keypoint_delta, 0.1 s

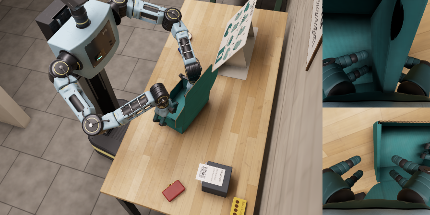R -96 1207 723, 6 99 8, 58 -10 80, 60, tips 19 -38 120, 19 38 120, -19 38 120, -19 -38 120. L 53 1320 929, 6 99 9, 58 -11 81, 28, tips 19 22 109, 19 -22 109, -19 -23 109, -19 22 109. Base. Camera 2119, -9 84 54, 99 10 0

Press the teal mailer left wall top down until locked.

R500500500503500503498501496t500500500i500500500m500500500r500500500 L502495502501502505485500484t500503500i500480506m500481506r500503501 B500500500
